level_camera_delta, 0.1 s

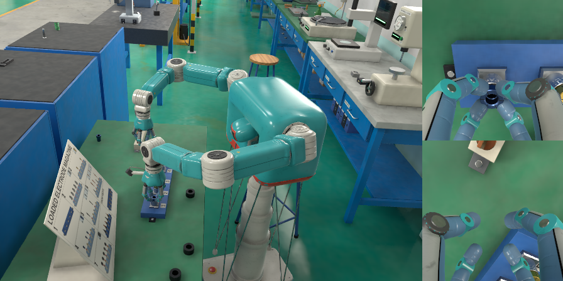R -247 852 1395, 1 100 -1, 96 -1 -30, 37, tips 0 -25 123, 25 0 123, 0 25 123, -25 0 123. L -155 873 1039, -1 100 0, -70 -1 71, 15, tips 0 13 121, 15 0 122, 0 -15 121, -14 0 122. Base. Camera 936, 3 51 86, 100 -7 0

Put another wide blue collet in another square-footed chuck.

R500500500500500500501t500500500i500500500m500500500r500500500 L500501500500500500486t500485491i479500488m501522487r522500487 B500500500
